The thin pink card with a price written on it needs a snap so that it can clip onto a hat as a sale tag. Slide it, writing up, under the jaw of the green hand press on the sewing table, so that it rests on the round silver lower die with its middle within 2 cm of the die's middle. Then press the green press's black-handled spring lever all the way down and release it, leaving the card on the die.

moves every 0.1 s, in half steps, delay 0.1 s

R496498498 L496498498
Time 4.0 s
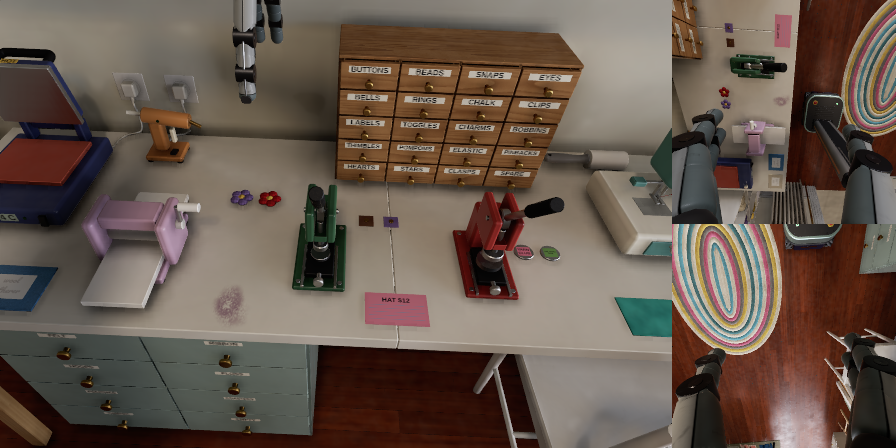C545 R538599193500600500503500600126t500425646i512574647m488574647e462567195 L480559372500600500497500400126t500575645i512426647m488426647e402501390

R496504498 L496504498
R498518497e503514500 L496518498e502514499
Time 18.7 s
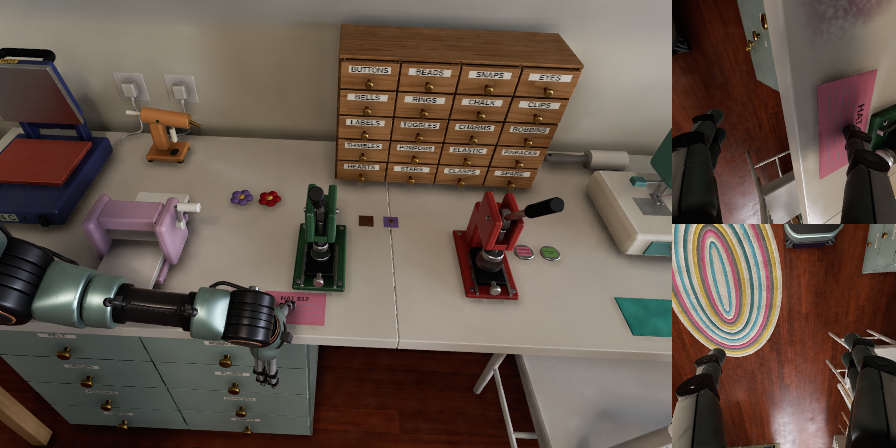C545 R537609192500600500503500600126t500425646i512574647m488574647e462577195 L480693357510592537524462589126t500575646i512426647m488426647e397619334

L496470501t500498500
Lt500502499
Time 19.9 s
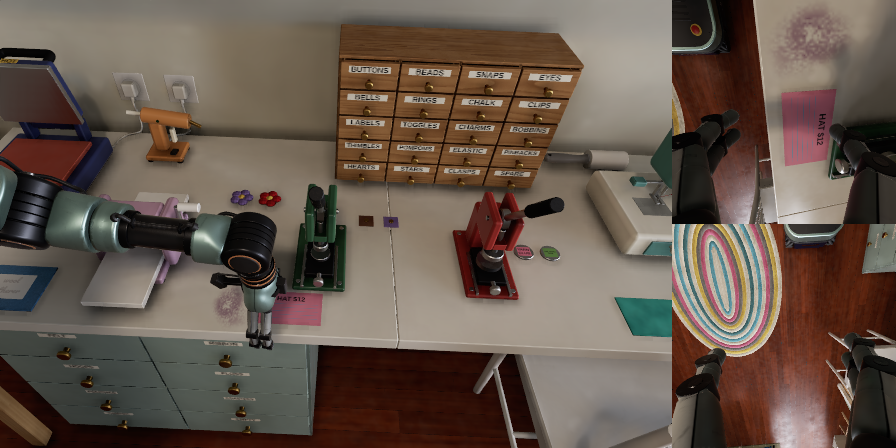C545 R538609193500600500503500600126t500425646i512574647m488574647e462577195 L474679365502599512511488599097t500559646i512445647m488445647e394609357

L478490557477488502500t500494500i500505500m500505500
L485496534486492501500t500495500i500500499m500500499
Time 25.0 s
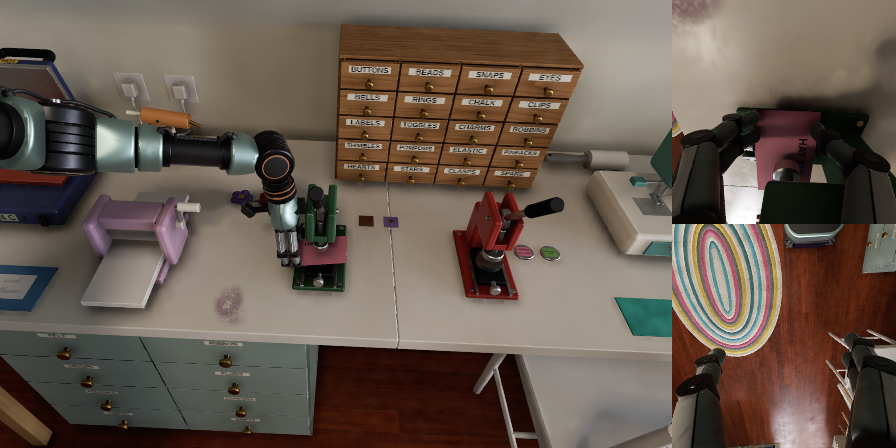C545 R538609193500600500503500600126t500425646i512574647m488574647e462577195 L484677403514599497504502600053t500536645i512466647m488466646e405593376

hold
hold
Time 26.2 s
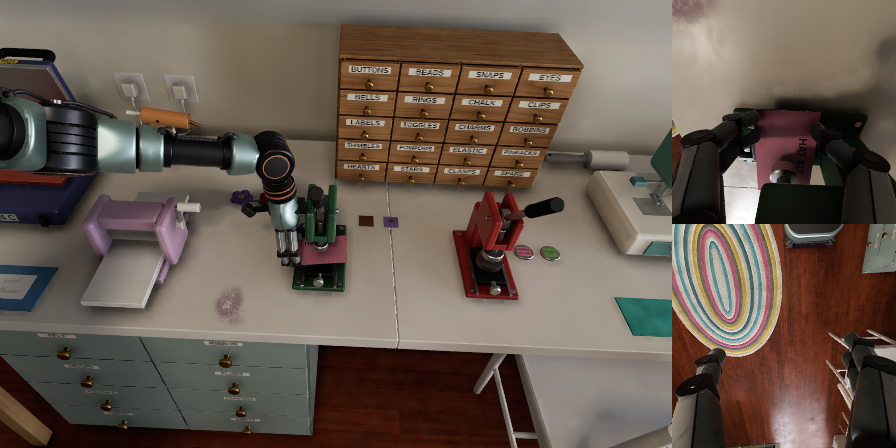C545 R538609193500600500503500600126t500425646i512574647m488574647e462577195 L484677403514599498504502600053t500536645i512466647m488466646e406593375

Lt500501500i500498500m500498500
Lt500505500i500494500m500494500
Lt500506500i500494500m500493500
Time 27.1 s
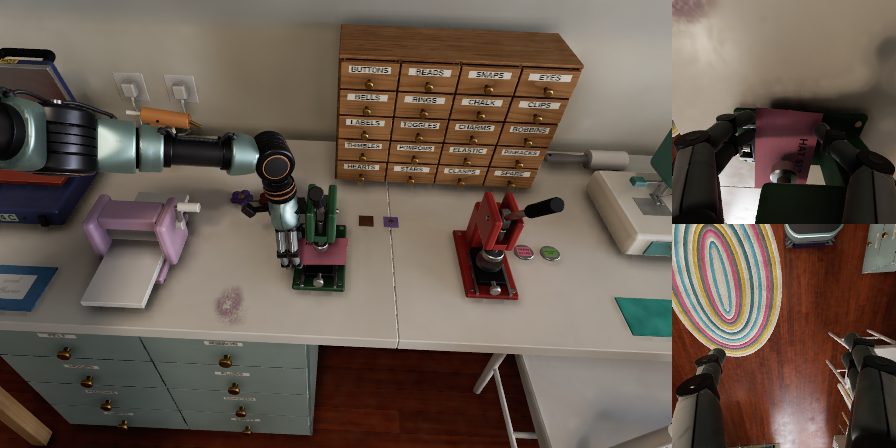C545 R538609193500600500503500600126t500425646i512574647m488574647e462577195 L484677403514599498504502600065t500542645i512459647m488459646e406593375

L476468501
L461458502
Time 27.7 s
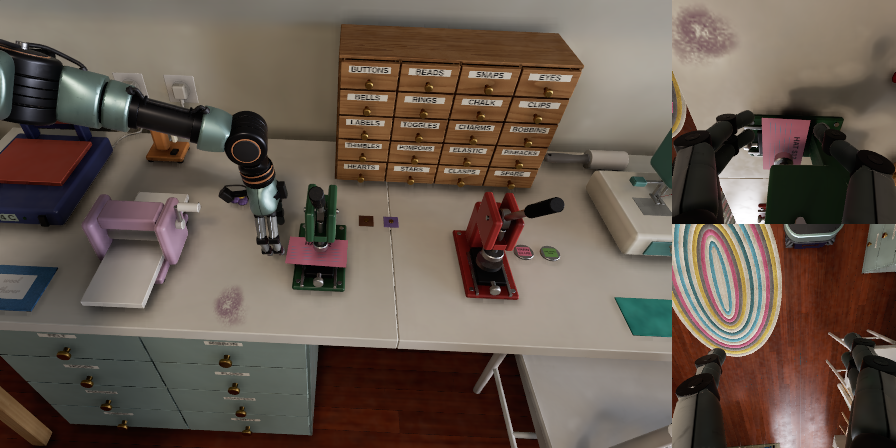C545 R537609193500600500503500600126t500425646i512574647m488574647e462577195 L475665403515599503504496600065t500542645i512459647m488459646e394578387

L506440455530500490500
L510440450534500489500
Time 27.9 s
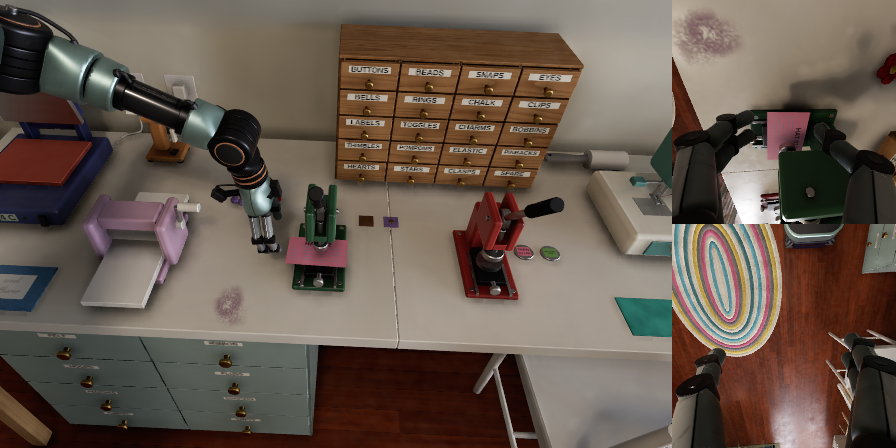C545 R537609193500600500503500600126t500425646i512574647m488574647e462577195 L475659399518597513504486599065t500542645i512459647m488459646e392568391

L513440450534500489500
L512442453535500486500
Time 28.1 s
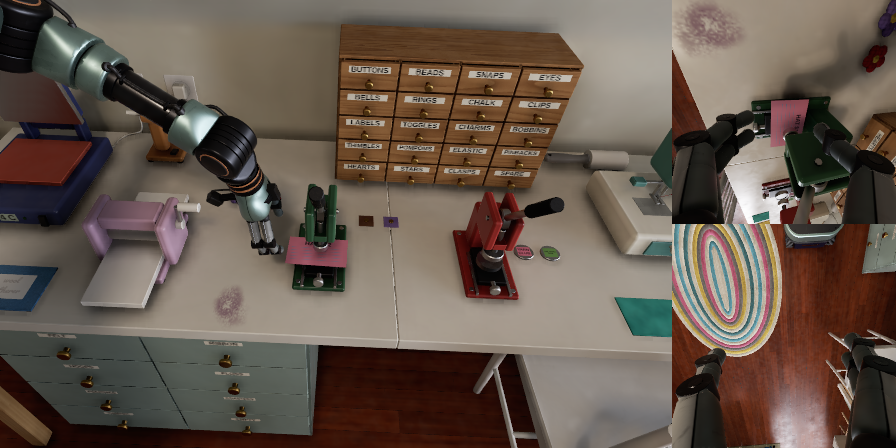C545 R538609193500600500503500600126t500425646i512574647m488574647e462577195 L476653394523594525504474596065t500542645i512459647m488459646e394561394

L511440454536500485500
L511440454538500487500
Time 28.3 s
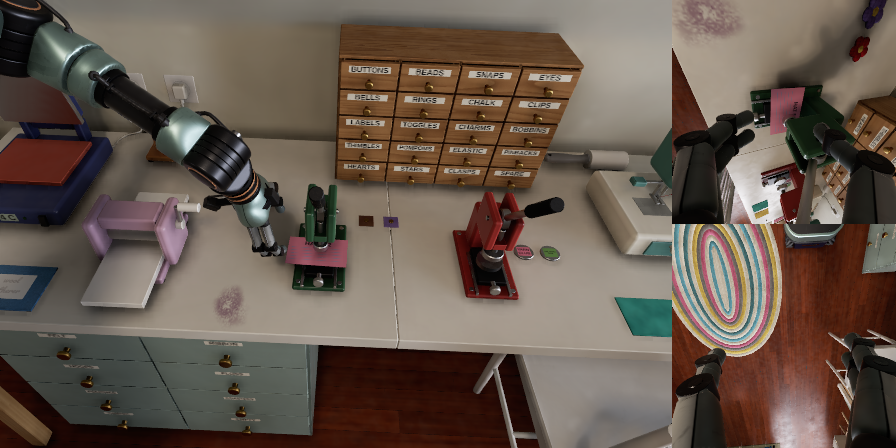C545 R538609193500600500503500600126t500425646i512574647m488574647e462577195 L478647390527589536502462592065t500542645i512459647m488459646e393562393

L513438455538498487500
L514440452538498487500
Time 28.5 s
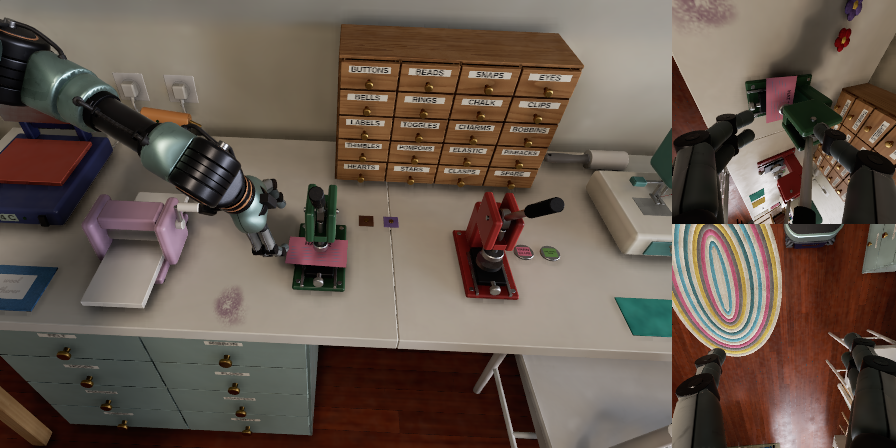C545 R537609193500600500503500600126t500425646i512574647m488574647e462577195 L479641385531583547500451587065t500542645i512459647m488459646e390572390

L514440452538498487500
L512442453539498488500
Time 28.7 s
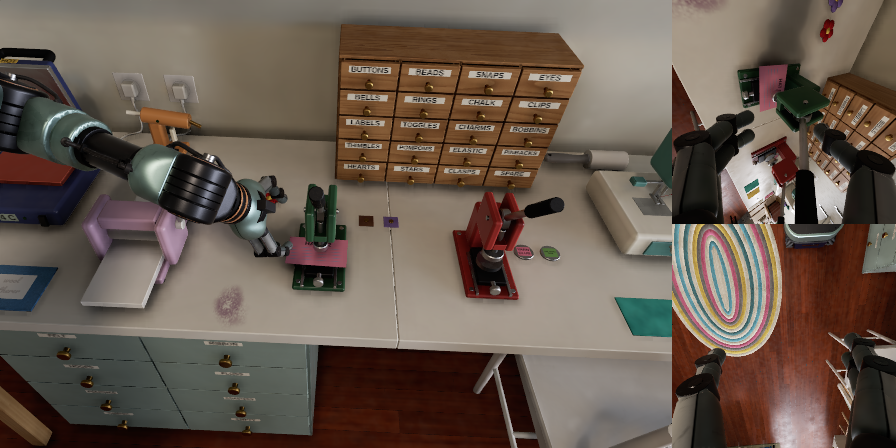C545 R538609193500600500503500600126t500425646i512574647m488574647e462577195 L481635381535574557497440580065t500542645i512460647m488459646e388586381

L512444453539500488500
L512446453537500489500
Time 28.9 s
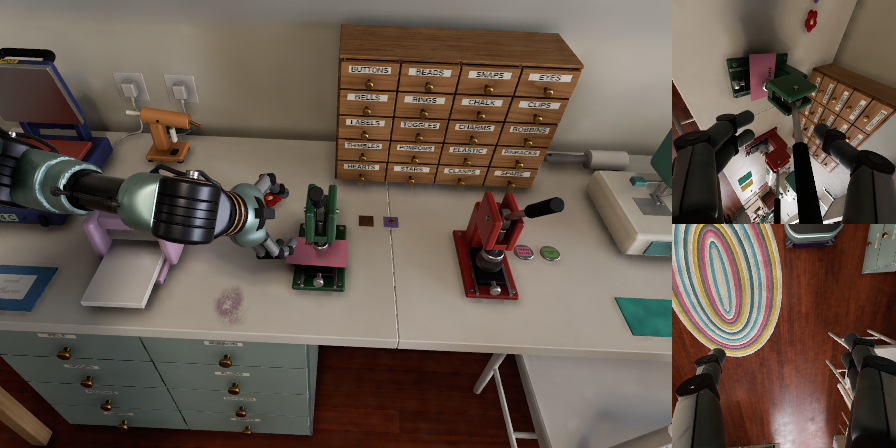C545 R538609193500600500503500600126t500425646i512574647m488574647e462577195 L483630378537567564494433574065t500542645i512460647m488459646e387601368

L513448458537500489500
L515454464534498489500
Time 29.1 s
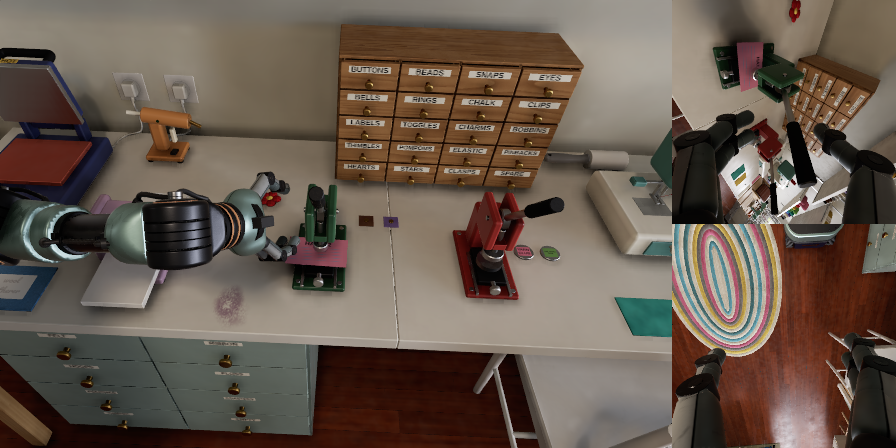C545 R538609193500600500503500600126t500425646i512574647m488574647e462577195 L484623372541554574490423562065t500542645i512460647m488459646e386612352

L523470480527500492500
L531488502519500496500
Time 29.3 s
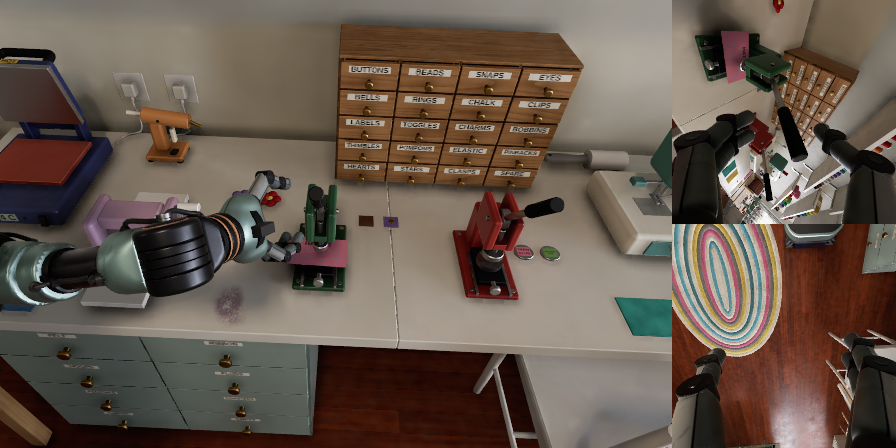C545 R538609192500600500503500600126t500425646i512574647m488574647e462577195 L486618369542544580486417553065t500542645i512460647m488459646e387617337

L540506527510500497500
L543518543504500499500
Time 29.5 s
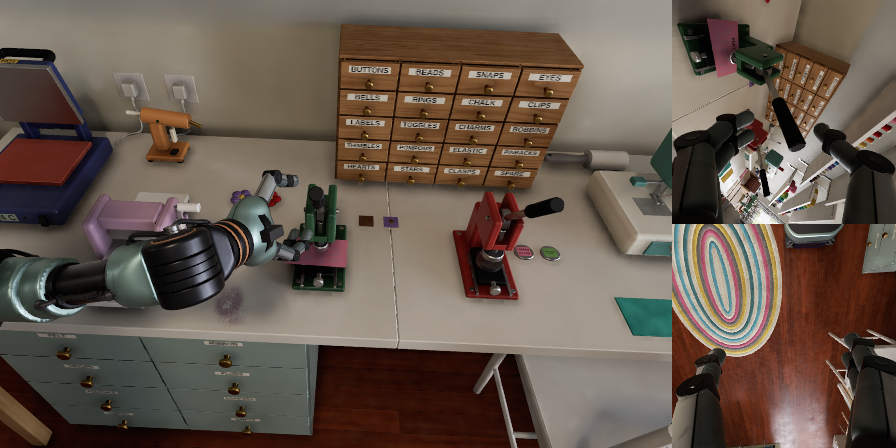C545 R537609192500600500503500600126t500425646i512574647m488574647e462577195 L489617369542540582485414549065t500542645i512460647m488459646e389619332

L538520544
L530516533
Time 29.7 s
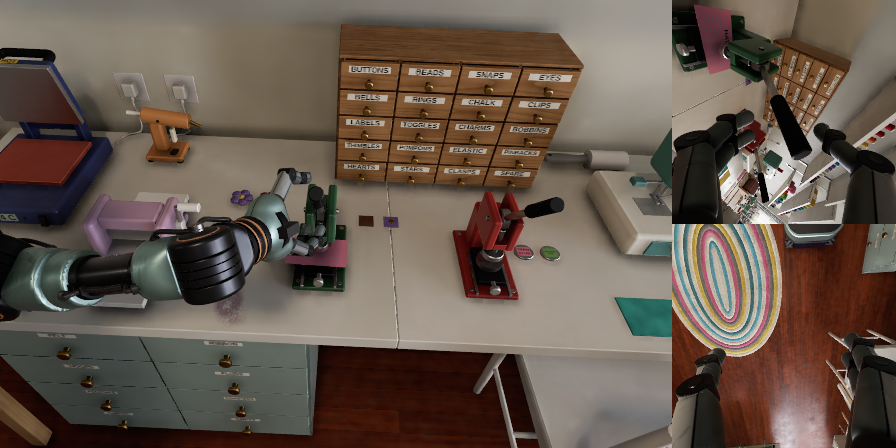C545 R538609192500600500503500600126t500425646i512574647m488574647e462577195 L495620375542538582485413547065t500542645i512460647m488459646e392618336

L515508516
hold
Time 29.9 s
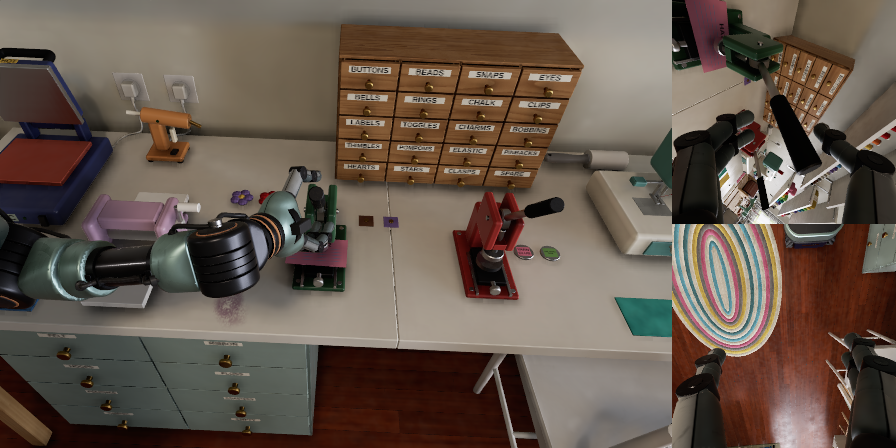C545 R538609193500600500503500600126t500425646i512574647m488574647e462577195 L498621378542538582485413547065t500542645i512460647m488459646e395617339

hold
hold
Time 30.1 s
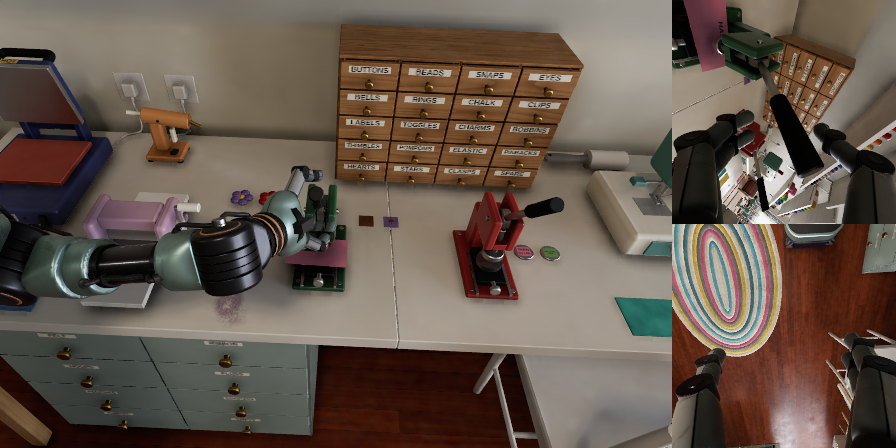C545 R538609193500600500503500600126t500425646i512574647m488574647e462577195 L498621378542538582485413547065t500542645i512460647m488459646e396617340

L496510485502502503500
L494524469505504506500
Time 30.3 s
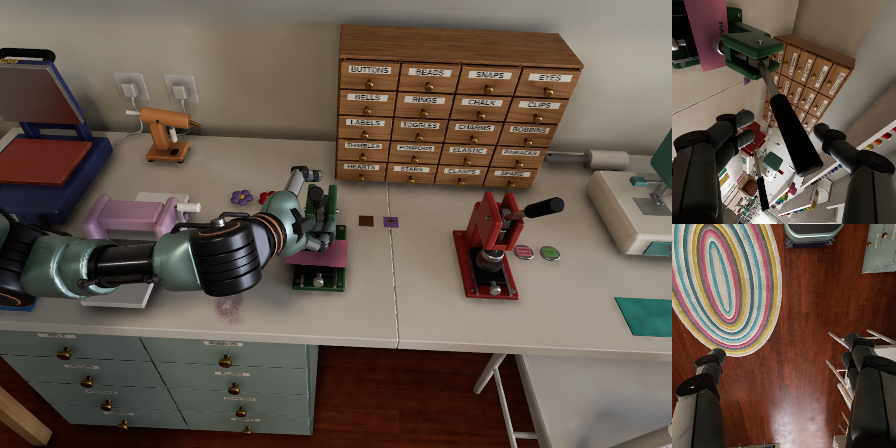C545 R537609192500600500503500600126t500425646i512574647m488574647e462577195 L498621378542538582485413547065t500542645i512460647m488459646e396617340

L492540453506506511500
L491550444506508515500
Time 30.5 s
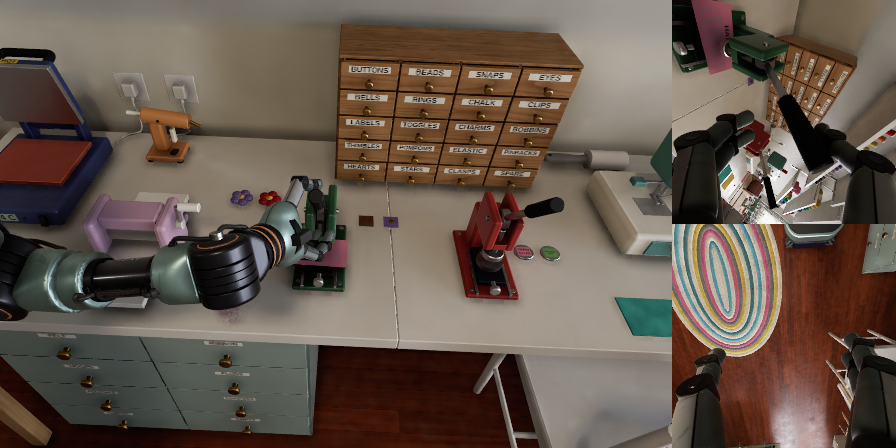C545 R538609193500600500503500600126t500425646i512574647m488574647e462577195 L497625374543537582488412546066t500542645i512460647m488459646e395618335

L488558444508508517500t500499500
L488562451510508517500
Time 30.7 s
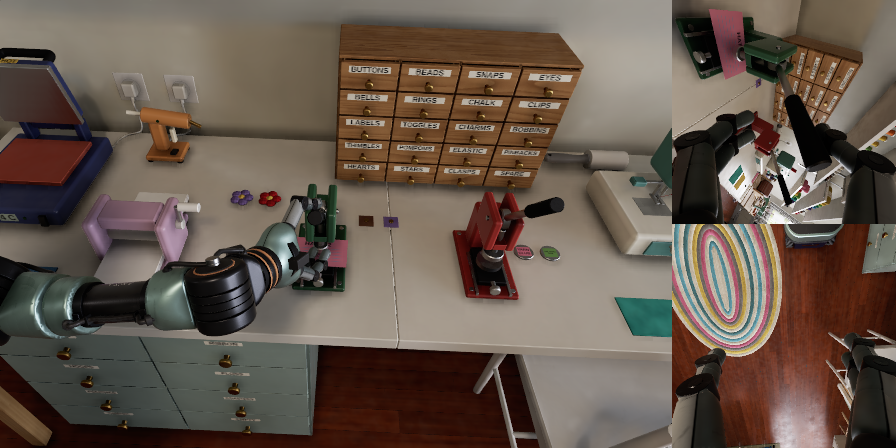C545 R538609193500600500503500600126t500425646i512574647m488574647e462577195 L497629370543538582493411545066t500543645i512460647m488459646e393620327

L491566459509508516500t500498500
L491568464508508517500
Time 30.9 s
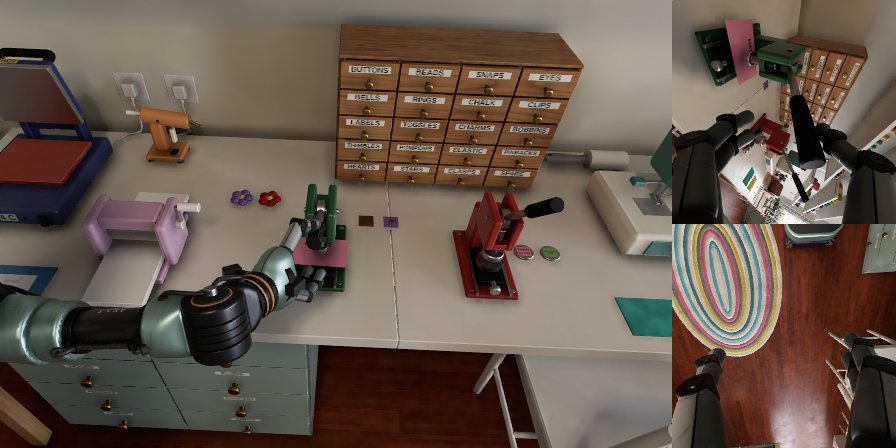C545 R538609192500600500503500600126t500425646i512574647m488574647e462577195 L495635365543537582500409542066t500543645i512460647m488459646e391620320

L491566472506506515500t500497500
L492560479507506512500
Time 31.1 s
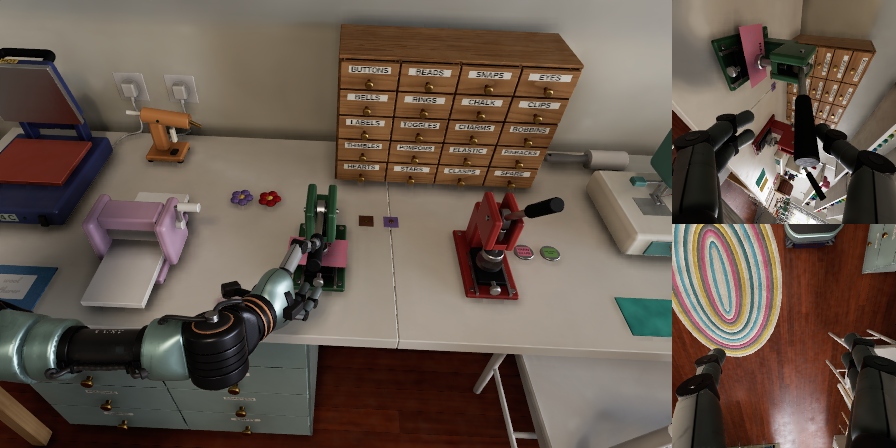C545 R538609192500600500503500600126t500425646i512574647m488574647e462577195 L495644360543538582508408538067t500543645i512460647m488459646e390621315

L494548485504506509500
L493542490504504509500t500495500
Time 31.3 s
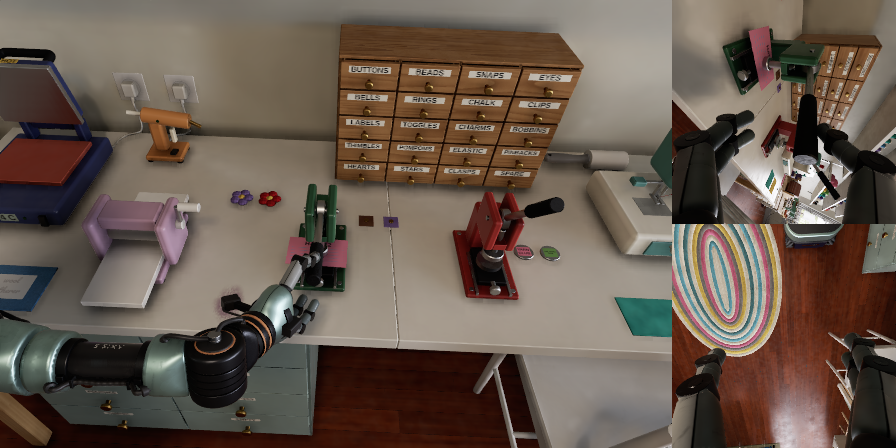C545 R538609192500600500503500600126t500425646i512574647m488574647e462577195 L494650358543537583512407535069t500546646i512460647m488459646e390620313

L495542494503504510500t500491500
L496542495502504509500t500488500
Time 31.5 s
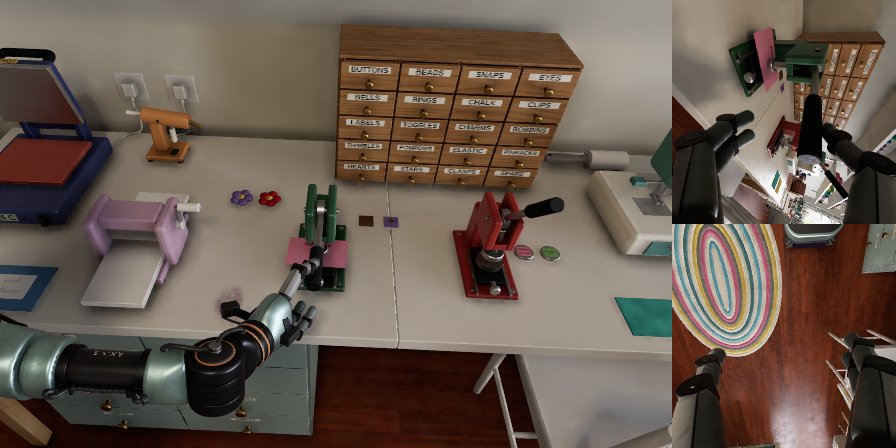C545 R537609192500600500503500600126t500425646i512574647m488574647e462577195 L494653358543536583515407533073t500550645i512460647m488459646e390620312

L496538498500504507500t500485500
L496534498500502507500t500482499
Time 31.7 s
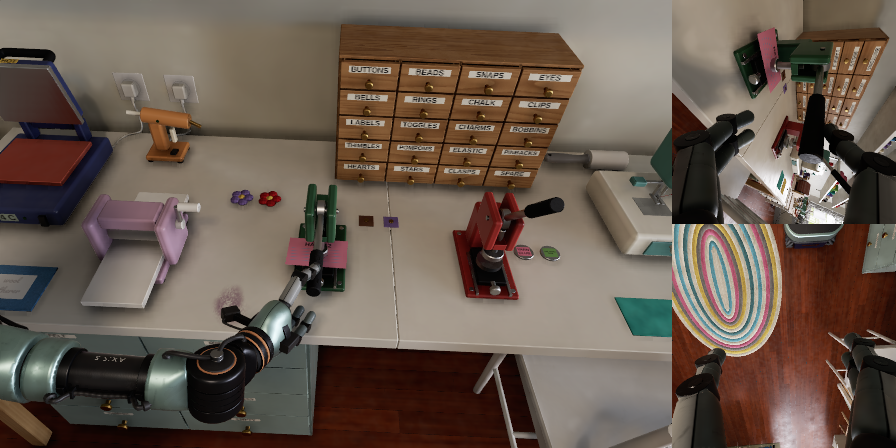C545 R537609192500600500503500600126t500425646i512574647m488574647e463577195 L493656357543536583517407532075t500552645i512460647m488459646e390620312

L497526500t500479499
Lt500477499
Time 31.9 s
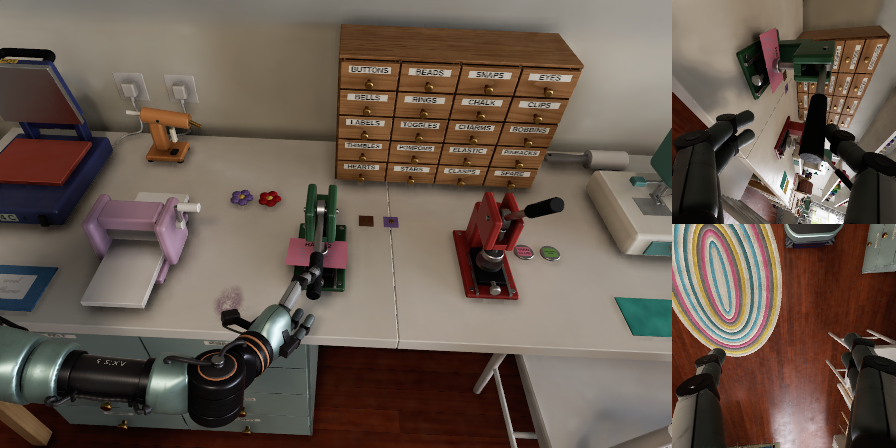C545 R537609192500600500503500600126t500425646i512574647m488574647e463577195 L493658357543535583519406530077t500553645i512460647m488459646e390620312

Lt500474499
Lt500471498
Lt500469498
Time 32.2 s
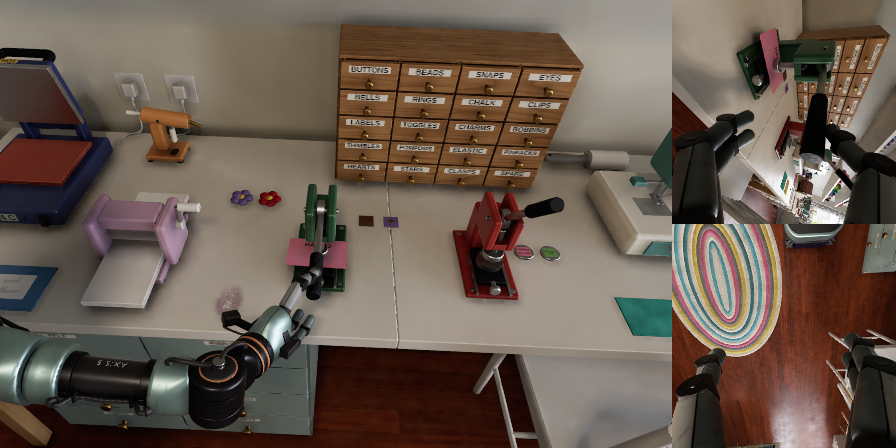C545 R537609192500600500503500600126t500425646i512574647m488574647e463577195 L493658357543535583519406530076t500553645i512460647m488459646e391620312

Lt500468497
Lt500467496
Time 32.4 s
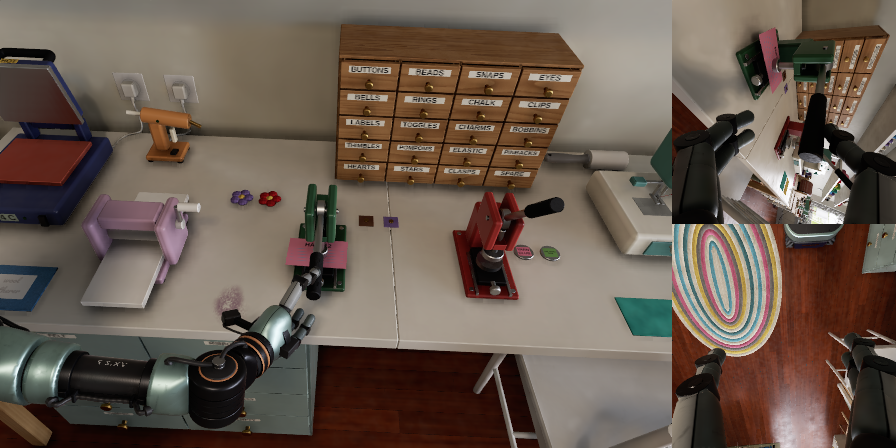C545 R537609192500600500503500600126t500425646i512574647m488574647e463577195 L493658357543535583519406530075t500552645i512460647m488459646e391620312

Lt500466495
Lt500465495
Lt500464494
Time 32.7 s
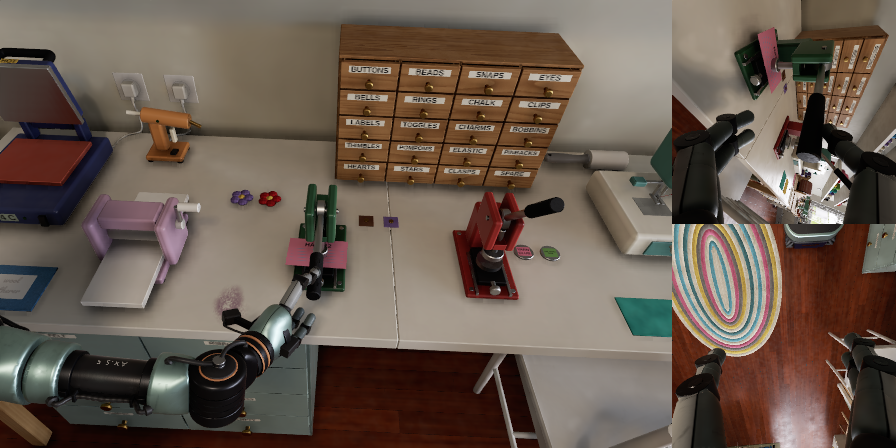C545 R537609192500600500503500600126t500425646i512574647m488574647e463577195 L493658357543535583518406529073t500549645i512460647m488459646e391620312

L496518498t500463494
L497498500492498499500
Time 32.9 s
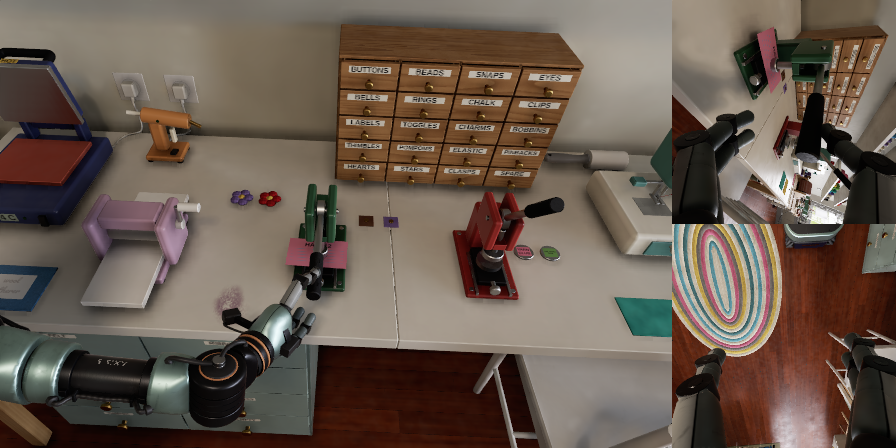C545 R537609192500600500503500600126t500425646i512574647m488574647e463577195 L494657357543534583518406529071t500548645i512460647m488459646e391620312

L500474503488496494500t500464493
L500446510487494490500t500467493
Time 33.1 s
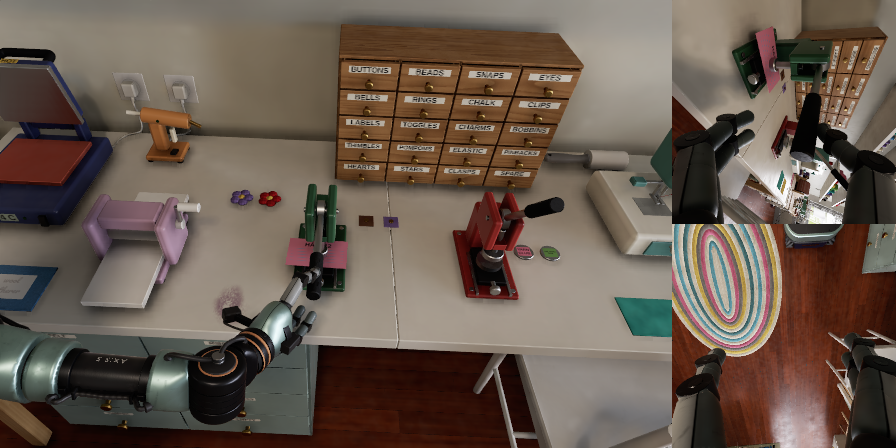C545 R537609192500600500503500600126t500425646i512574647m488574647e463577195 L494655358543535583516406531064t500541646i512460647m488459646e391620312

L500422517488492484500
L500412527488490481500t500479494
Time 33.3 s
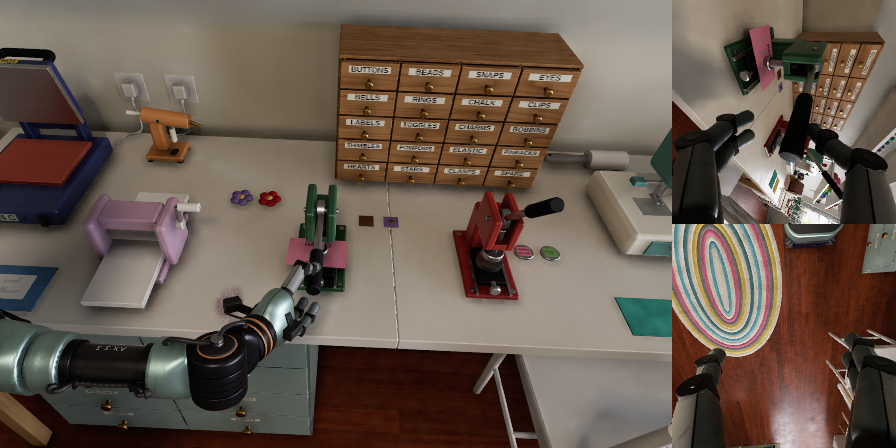C545 R538609193500600500503500600126t500425646i512574647m488574647e463577195 L495648359543537582511407536054t500530645i512460647m488459646e390621313

L503410538487490480500t500487495
L507410552489490478500t500497498
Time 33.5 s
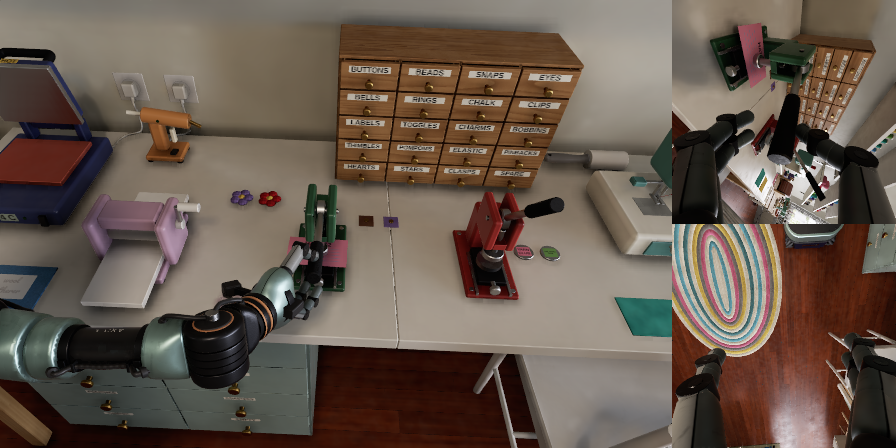C545 R538609192500600500503500600126t500425646i512574647m488574647e463577195 L495640362543538582504408540041t500517641i512460647m488459646e390621316

L509418561490490477500t500506502
L507430562490490480500t500511503
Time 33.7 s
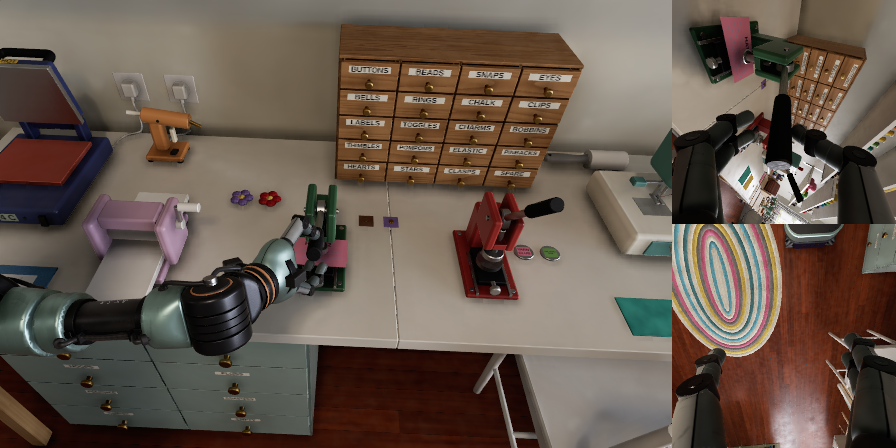C545 R537609192500600500503500600126t500425646i512574647m488574647e462577195 L496631368543538582496410544040t500517640i512460647m488459646e392620323

L500436553492492483500t500514504
L476448511496496491500t500514503
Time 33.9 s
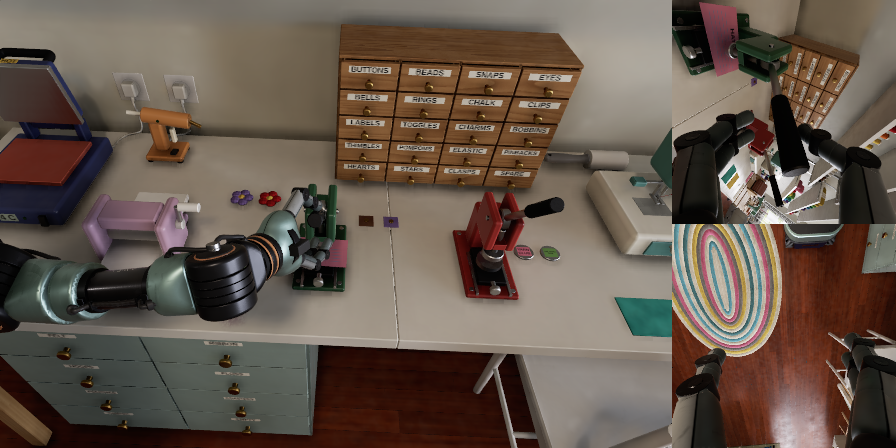C545 R538609193500600500503500600126t500425646i512574647m488574647e462577195 L497624374543538582488412547048t500525643i512460647m488459646e394619332

L452458463t500513502
L437464433t500510501
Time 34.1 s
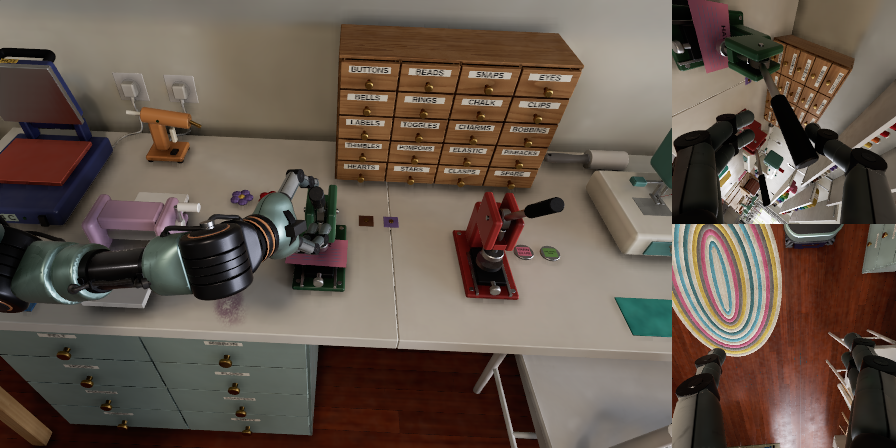C545 R538609193500600500503500600126t500425646i512574647m488574647e462577195 L496621376543538582486413547055t500532645i512460647m488459646e394618338

L434464429
L445470441502498499500
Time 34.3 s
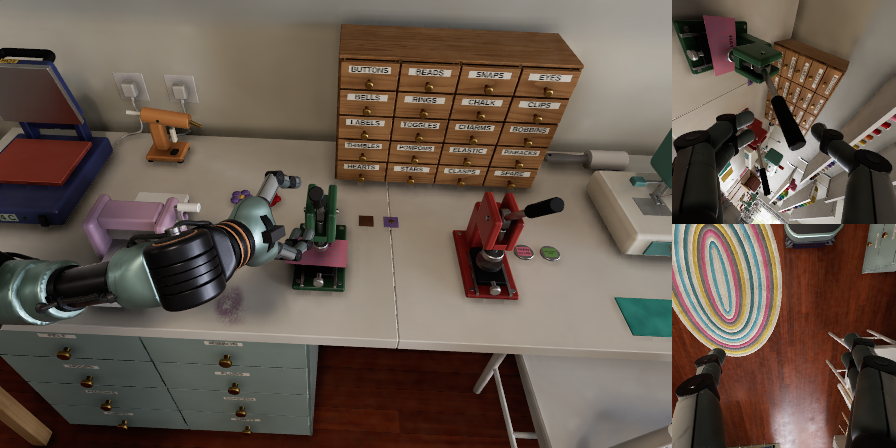C545 R538609193500600500503500600126t500425646i512574647m488574647e462577195 L488616367543538582486413548063t500540646i512460647m488459646e389619330

L459478459t500501500
L476490478
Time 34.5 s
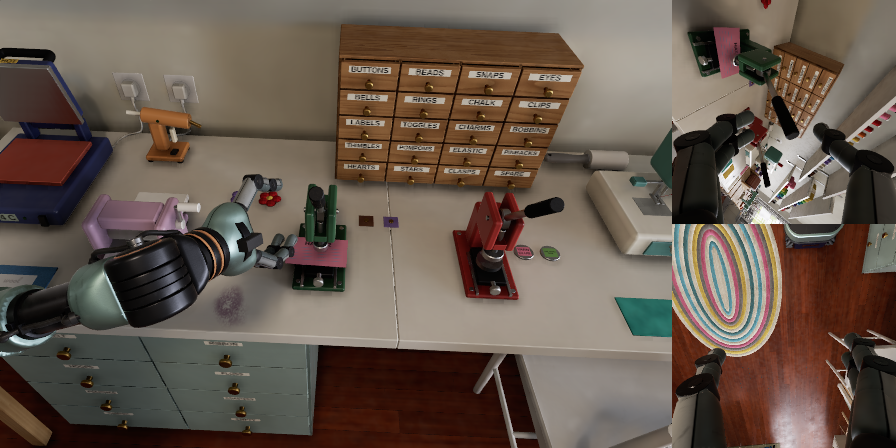C545 R537609192500600500503500600126t500425646i512574647m488574647e462577195 L482613362543538582485413548065t500542646i512460647m488459646e384620319

hold
L498498501
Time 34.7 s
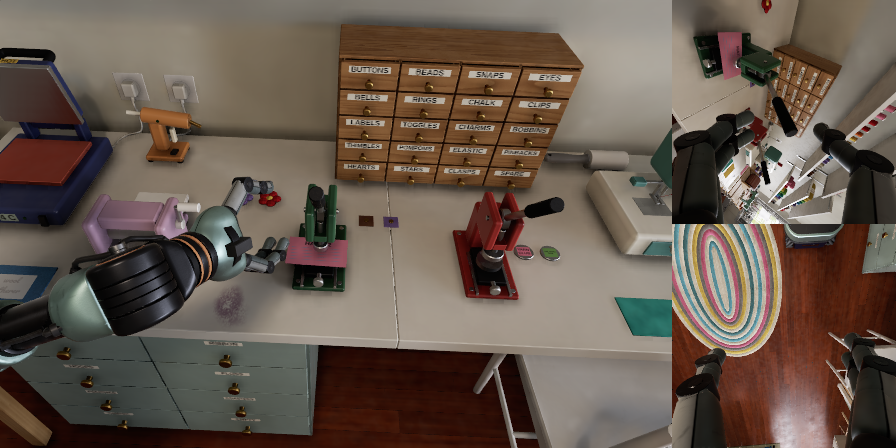C545 R538609192500600500503500600126t500425646i512574647m488574647e463577195 L480612360543538582485413547065t500542646i512460647m488459646e381619312

hold
hold
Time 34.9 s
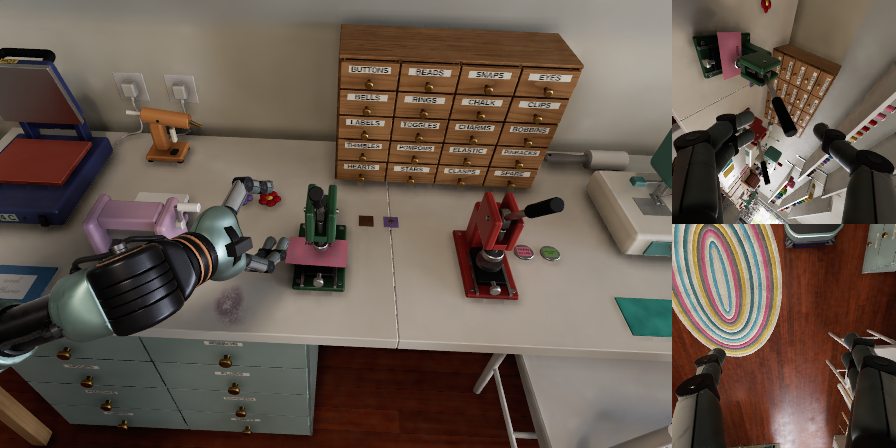C545 R538609193500600500503500600126t500425646i512574647m488574647e463577195 L481612360543537582485413547065t500542646i512460647m488459646e381619311

hold
hold
L497500500
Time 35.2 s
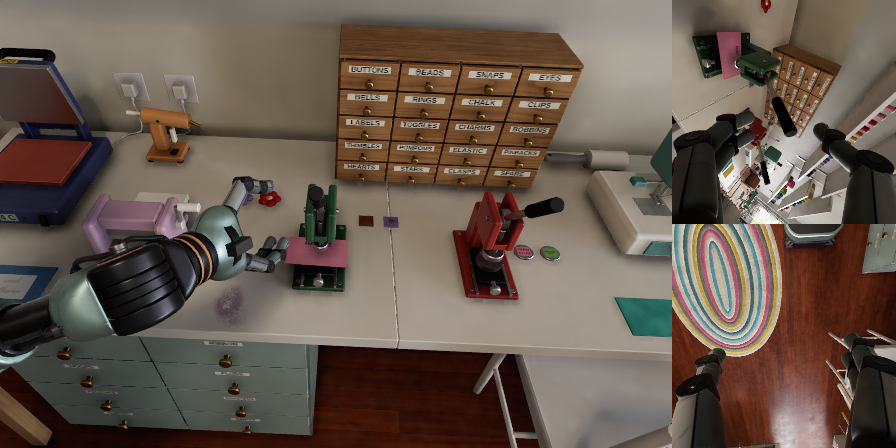C545 R538609192500600500503500600126t500425646i512574647m488574647e463577195 L481612360543537582485413547065t500542646i512460647m488459646e381619311

hold
hold
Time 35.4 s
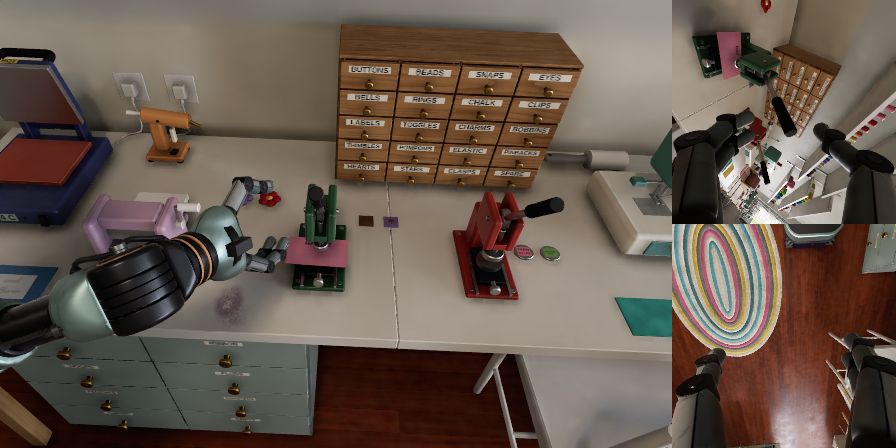C545 R538609192500600500503500600126t500425646i512574647m488574647e462577195 L481612360543537582485413547065t500542646i512460647m488459646e381619311

hold
hold
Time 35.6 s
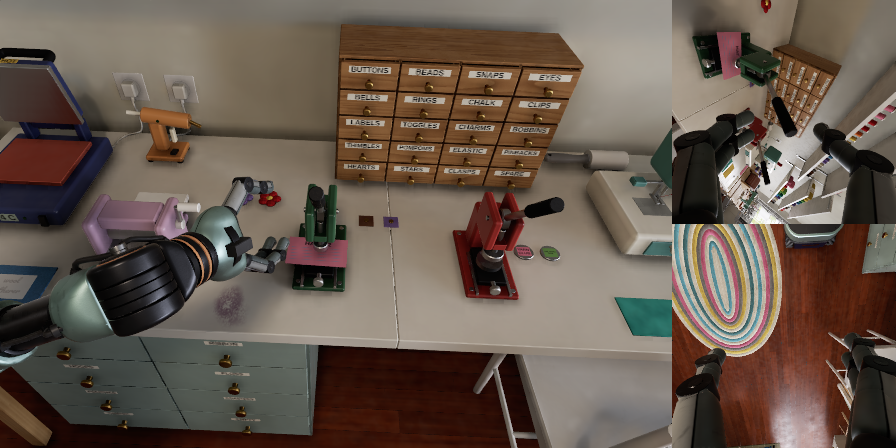C545 R538609192500600500503500600126t500425646i512574647m488574647e462577195 L481613360543537582485413547065t500542646i512460647m488459646e381619311

hold
hold
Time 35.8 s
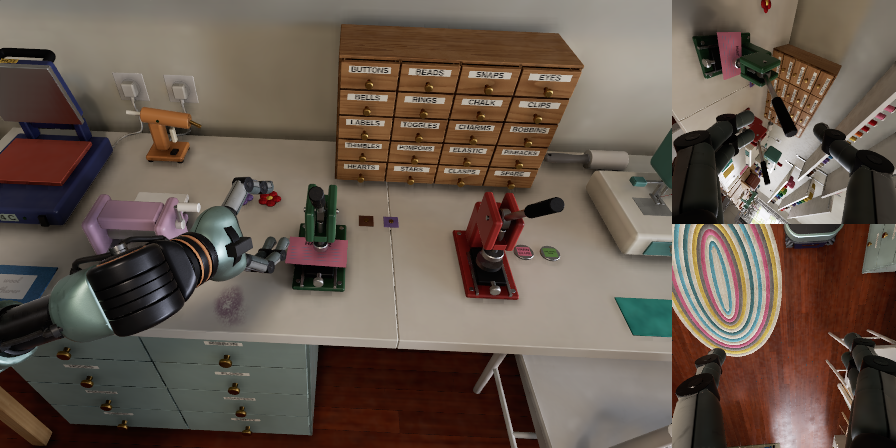C545 R538609192500600500503500600126t500425646i512574647m488574647e462577195 L481613360543537582485413547065t500542646i512460647m488459646e381619311

hold
